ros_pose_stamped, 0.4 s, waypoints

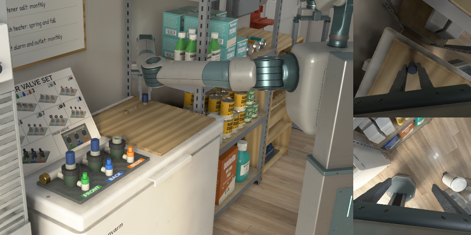R 504 -140 1162, 0 0 -100, 0 -100 0, 128. L 674 557 891, 0 0 -100, -13 -99 0, 30. Base. Camera -1382 915 1691, 89 -22 -40, -23 -97 4
right_pose: {position: {x: 0.5035, y: -0.1402, z: 1.1619}, orientation: {x: 1.000, y: 0.000, z: -0.001, w: 0.001}}
right_gripper: {position: 0.1280}
left_pose: {position: {x: 0.6739, y: 0.5566, z: 0.8914}, orientation: {x: 0.998, y: -0.067, z: -0.002, w: 0.000}}
left_gripper: {position: 0.0301}
base: {forward: 0.0000, left: 0.0000, turn_left: 0.000}

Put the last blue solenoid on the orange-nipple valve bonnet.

right_pose: {position: {x: 0.5038, y: -0.1400, z: 1.1617}, orientation: {x: 1.000, y: 0.000, z: -0.001, w: 0.000}}
left_pose: {position: {x: 0.6734, y: 0.5565, z: 0.9107}, orientation: {x: 0.998, y: -0.068, z: -0.002, w: 0.000}}
left_gripper: {position: 0.0229}
base: {forward: 0.0001, left: -0.0001, turn_left: 0.000}
